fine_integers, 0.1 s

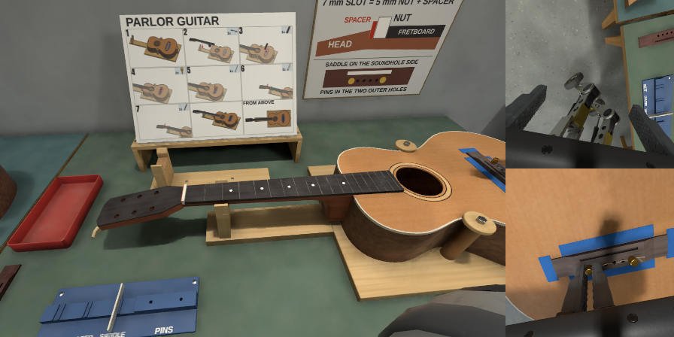R 154 -670 959, 0 0 -100, 91 -42 0, 8. L 269 328 1033, 0 -1 -100, 65 -76 0, 110. Base. Head -30 41. Camera 113 -42 1282, 65 -38 -66, -50 -87 0
15449,-67005,95938,-26465,-16927,76,848,26937,32832,103308,29432,10807,-40,11000,0,0,0,-5240,7163

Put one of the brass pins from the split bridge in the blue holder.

15447,-67005,96638,-26464,-16938,68,0,26955,32824,103313,29432,10808,-41,11000,-1,-1,-2,-5244,7159
